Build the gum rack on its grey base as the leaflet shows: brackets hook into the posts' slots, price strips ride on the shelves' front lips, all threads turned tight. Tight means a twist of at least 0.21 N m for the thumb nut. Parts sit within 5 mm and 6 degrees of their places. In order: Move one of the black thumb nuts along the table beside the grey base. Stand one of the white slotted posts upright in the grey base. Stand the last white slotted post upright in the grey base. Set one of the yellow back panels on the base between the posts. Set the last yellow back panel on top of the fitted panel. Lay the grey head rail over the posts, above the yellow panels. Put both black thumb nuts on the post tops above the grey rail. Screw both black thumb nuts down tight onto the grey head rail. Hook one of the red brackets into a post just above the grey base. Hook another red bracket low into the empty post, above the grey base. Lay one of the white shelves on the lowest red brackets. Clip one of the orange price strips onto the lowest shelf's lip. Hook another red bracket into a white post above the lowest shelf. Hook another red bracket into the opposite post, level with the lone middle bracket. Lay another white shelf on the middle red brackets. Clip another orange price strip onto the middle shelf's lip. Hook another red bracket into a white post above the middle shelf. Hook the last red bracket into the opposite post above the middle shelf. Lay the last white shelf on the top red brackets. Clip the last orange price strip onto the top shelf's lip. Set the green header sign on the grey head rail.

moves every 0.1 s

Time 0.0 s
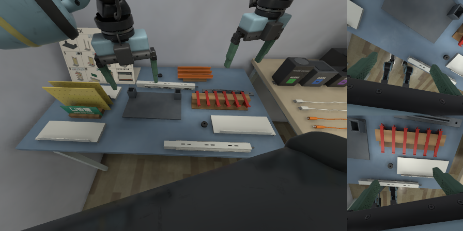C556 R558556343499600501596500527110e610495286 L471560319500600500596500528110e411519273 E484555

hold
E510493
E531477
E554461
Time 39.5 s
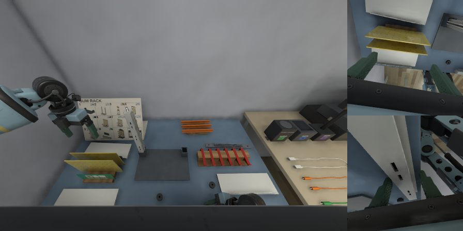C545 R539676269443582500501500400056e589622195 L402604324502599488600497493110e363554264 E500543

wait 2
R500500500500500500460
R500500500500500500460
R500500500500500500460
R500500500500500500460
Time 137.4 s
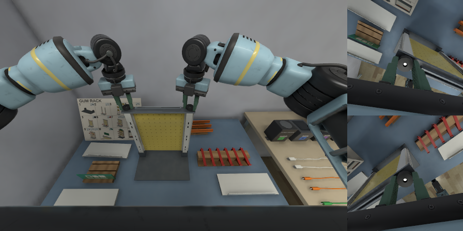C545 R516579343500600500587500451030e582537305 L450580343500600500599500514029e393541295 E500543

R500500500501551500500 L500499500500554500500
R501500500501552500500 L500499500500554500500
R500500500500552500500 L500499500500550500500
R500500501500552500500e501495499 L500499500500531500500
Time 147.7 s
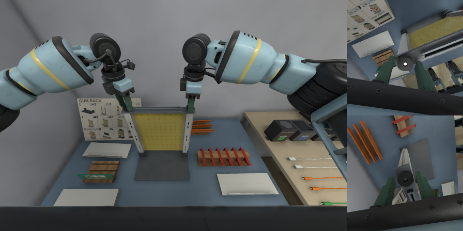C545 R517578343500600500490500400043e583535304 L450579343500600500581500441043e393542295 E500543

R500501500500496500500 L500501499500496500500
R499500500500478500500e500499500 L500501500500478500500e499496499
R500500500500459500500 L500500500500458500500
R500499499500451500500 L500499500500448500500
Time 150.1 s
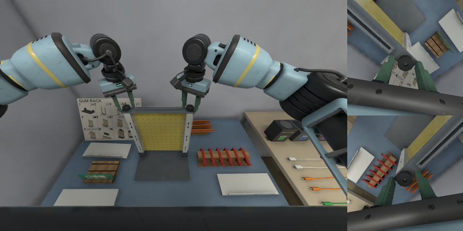C545 R517578342500600500413500549043e582541305 L450579343500600500422500438043e392536294 E500543

R500500500500449500500e500499499 L500499500500451500500
R500500500500449500500 L500500500500468500500
R500499500501452500500
R500501500500470500500
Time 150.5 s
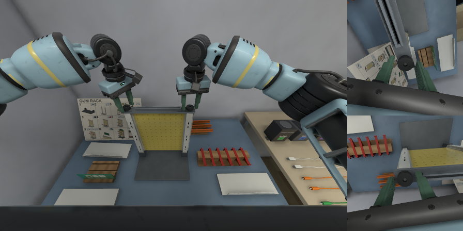C545 R516579343500600501402500479043e582541305 L450580343500600500450500413043e392535294 E500543

R500500500500489500500
hold
hold
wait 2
L499501500
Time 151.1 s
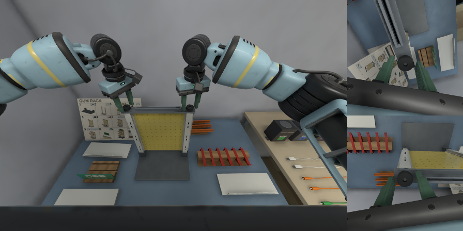C545 R516578343500600500403500476043e582541305 L450579343500600500450500413043e392535294 E500543

R500501501
L500501500
hold
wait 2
R500500500500500500460 L500500500500500500460
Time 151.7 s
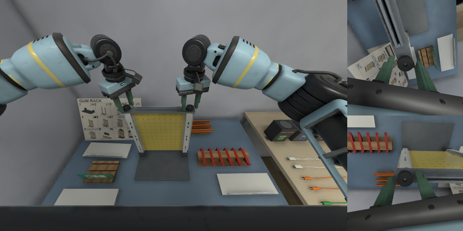C545 R516579343500600500403500476043e582542305 L450580343500600500450500413043e392535294 E500543

R500500500500500500460 L500500500500500500460
R500500500500500500460 L500500500500500500460
R500500500500500500469
hold
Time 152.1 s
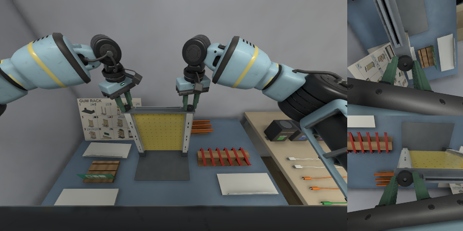C545 R516579343500600500403500476030e582542305 L450580343500600500450500413029e392535294 E500543

hold
R500500500500512500500 L500500500500511500500
R500500500500534500500e501497500 L500500500500532500500
R500500500500549500500 L500500500500547500500
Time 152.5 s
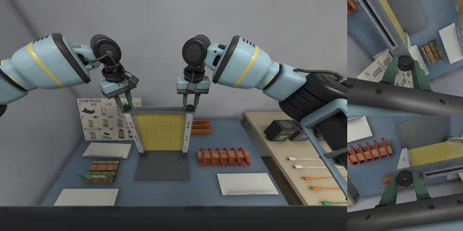C545 R516579343500600500400500508030e582541305 L450580343500600500426500433029e392536294 E500543

R500500500500554500500 L500500500500552500500
R500500500500555500500e501497499 L500500500500552500500
R500500500500555500500 L500500500500552500500
R500500500500555500500 L500499500500552500500
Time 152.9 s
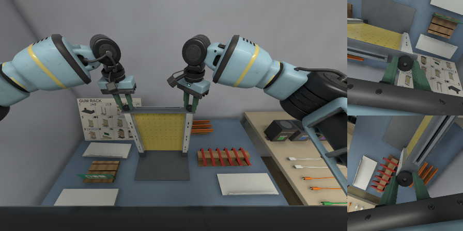C545 R517579343500600500438500579030e582540305 L450580343500600500400500505029e392538294 E500543

R500499500500555500500 L500499501500552500500
R500499500500555500500e501496499 L500499501500553500500
R500499500501555500500 L500499500500552500500
R500499500501555500500 L500499500500552500500
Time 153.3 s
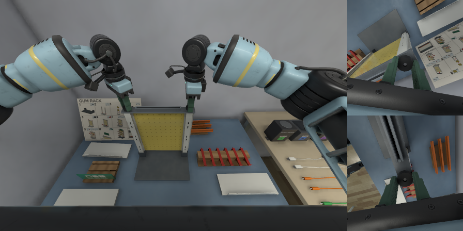C545 R517579343500600500516500599030e582539305 L450580343501600500432501574029e392539294 E500543

R500499500501554500500 L500499500500552501500e501499500
R500499500501555500500 L500499500500552501500
R500499500501555500500e501495500 L500499500500552500500
R500499501501555500500 L500499500500552500500
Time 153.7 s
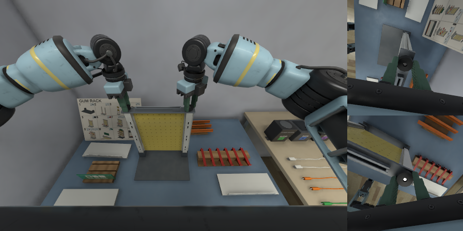C545 R516579342500600500583500556030e582538305 L450580343501600499504501600029e392540294 E500543

R500499501500554500500 L500499499501552500500
R500499500500555500500e500496499 L500499500501553500500
R500499500500555500500 L500499500500552500500
R501499500500555500500 L500499500500552500500
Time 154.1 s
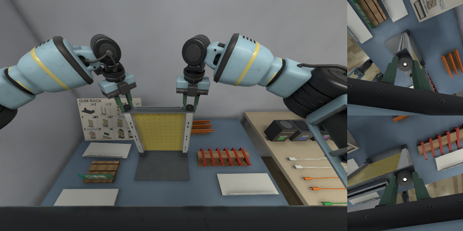C545 R516579343500600500597500478030e582537305 L450580343500600499573500569029e393541295 E500543

R501499500500555500500e501496499 L500499499501553500500e500498500
R501499500501555500500 L500499499500554500500
R501499501501555500500 L500499499500554500500
R501499501500544500500 L500499499500543500500
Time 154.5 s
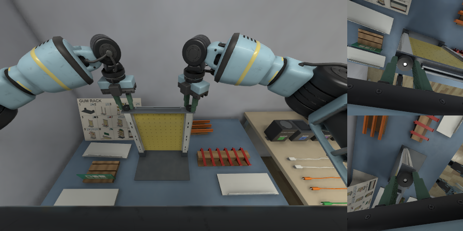C545 R516579343499600500552501415031e583537305 L450580343500600500600500500032e392541295 E500543

R500499500500522500500 L500500500500522500500
R500499499500506500500 L500500500
hold
hold
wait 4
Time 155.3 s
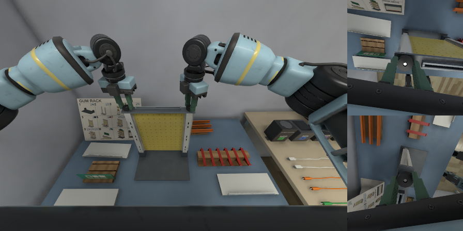C545 R517579343500600500542501409029e583536305 L450580343500600499599499489030e393541295 E500543

R500499499500514500500e500495499 L500500500500515500500
R500499499500526500500 L500500500500527500500
R500499500500520500500 L500500500500520500500
L500500500500507501500
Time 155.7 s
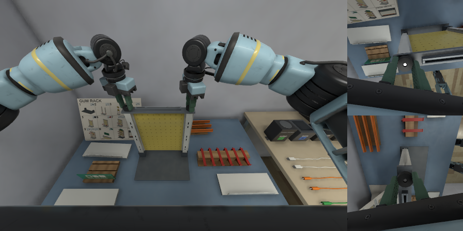C545 R516579343500600500521500402029e583535304 L450580343501600499594499465029e393542295 E500543

hold
hold
R500499500500502500500
R500499500500502500514 L499500500500501500514
hold
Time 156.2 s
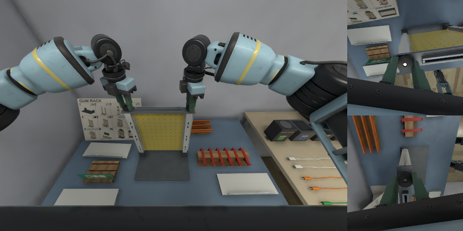C545 R517579343500600500519500402033e583535304 L450580343500600499593500464031e393542295 E500543

hold
hold
R500498500 L500498500
R500487500500499500500 L500486499500499500500e501489500
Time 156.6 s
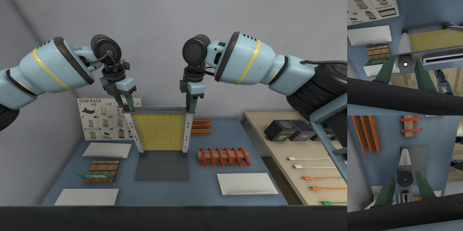C545 R517578343500600500518500402043e583535304 L450580343500600499593500464043e393542295 E500543

R502476499501497500500 L499475497e499477497
R512475493503493500500 L490474488500499499500e488480489
R523482487506488500500 L479481476500500498500
R531493484508485499500 L472491466501501498500
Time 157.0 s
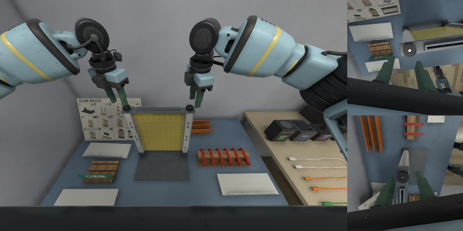C545 R522569340499600505528505404043e589531302 L445570337502600499594498465043e388535290 E500543

R534506483508484498500 L470501460501501498500
R531518485508484498500 L471507458500501498500
R527527488508484498500e536512483 L471508457500501498500
R522533491508485497500 L471508457500501498500
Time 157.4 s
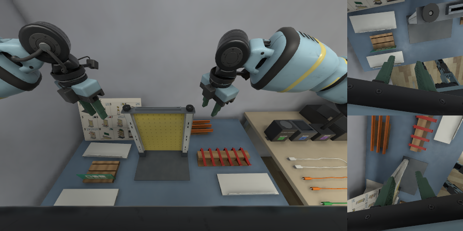C545 R535576333499598518550516415043e606535295 L433571320505600501593496463043e371538275 E500543

R517537494508485496500 L470508457500501497500
R511540496508485496500 L468505459500502497500
R507541498508485496500 L468502461
R505541500509485495500 L474500467499501499500
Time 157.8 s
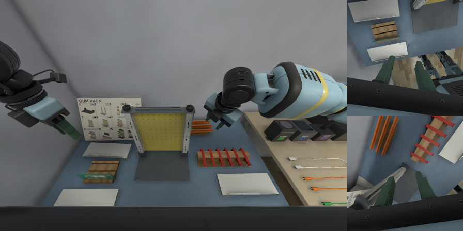C545 R540590332500596529567522429043e614543290 L421573304508600502592493461043e359542254 E500543

R504542501509485495500e507518495 L480500476
R502542500509485494500e504517496 L489500487
R501541500509485494500e502518498
R500541500508486494500e500520499
